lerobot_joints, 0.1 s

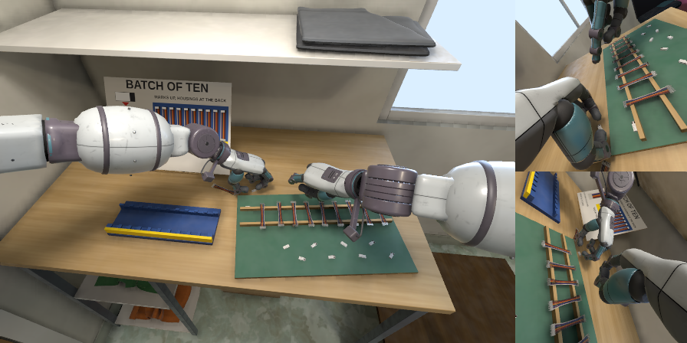R joints 93 63 -92 128 22 -47 35, 642 -168 97, 40 -14 -90, 65 74 17, 0, tips 45 96 117, 41 136 150, 7 49 80. L joints 106 37 -108 93 104 -29 -32, 720 17 17, 2 -7 -100, -27 96 -7, 9, tips 24 -37 133, 26 -79 135, 8 -54 93. Torso joints 468. Base. Head 0 46. Camera 203 0 630, 70 0 -72, 0 -100 0
{"right_j1.pos": 92.7, "right_j2.pos": 63.0, "right_j3.pos": -92.2, "right_j4.pos": 128.2, "right_j5.pos": 22.4, "right_j6.pos": -46.9, "right_j7.pos": 35.2, "right_grip.pos": 0, "right_thumb_x.pos": 44.6, "right_thumb_y.pos": 95.9, "right_thumb_z.pos": 117.2, "right_index_x.pos": 40.6, "right_index_y.pos": 135.6, "right_index_z.pos": 149.9, "right_middle_x.pos": 7.4, "right_middle_y.pos": 49.5, "right_middle_z.pos": 80.0, "left_j1.pos": 106.4, "left_j2.pos": 37.3, "left_j3.pos": -108.5, "left_j4.pos": 92.7, "left_j5.pos": 103.9, "left_j6.pos": -29.1, "left_j7.pos": -31.9, "left_grip.pos": 8, "left_thumb_x.pos": 23.7, "left_thumb_y.pos": -37.1, "left_thumb_z.pos": 133.3, "left_index_x.pos": 26.4, "left_index_y.pos": -79.0, "left_index_z.pos": 135.2, "left_middle_x.pos": 8.4, "left_middle_y.pos": -54.4, "left_middle_z.pos": 93.3, "t1.pos": 468.1, "forward.pos": 0.0, "left.pos": 0.0, "turn_left.pos": 0.0, "pan.pos": -0.1, "tilt.pos": 45.7}

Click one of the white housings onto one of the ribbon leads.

{"right_j1.pos": 92.7, "right_j2.pos": 63.0, "right_j3.pos": -92.2, "right_j4.pos": 128.2, "right_j5.pos": 22.4, "right_j6.pos": -46.9, "right_j7.pos": 35.2, "right_grip.pos": 0, "right_thumb_x.pos": 44.6, "right_thumb_y.pos": 95.7, "right_thumb_z.pos": 116.9, "right_index_x.pos": 40.5, "right_index_y.pos": 135.7, "right_index_z.pos": 149.9, "right_middle_x.pos": 7.4, "right_middle_y.pos": 49.5, "right_middle_z.pos": 79.9, "left_j1.pos": 106.8, "left_j2.pos": 35.9, "left_j3.pos": -110.1, "left_j4.pos": 91.7, "left_j5.pos": 100.6, "left_j6.pos": -26.5, "left_j7.pos": -25.8, "left_grip.pos": 8, "left_thumb_x.pos": 23.4, "left_thumb_y.pos": -37.1, "left_thumb_z.pos": 133.2, "left_index_x.pos": 26.1, "left_index_y.pos": -79.5, "left_index_z.pos": 134.7, "left_middle_x.pos": 8.5, "left_middle_y.pos": -54.9, "left_middle_z.pos": 93.1, "t1.pos": 468.1, "forward.pos": 0.0, "left.pos": 0.1, "turn_left.pos": 0.0, "pan.pos": 0.0, "tilt.pos": 45.7}
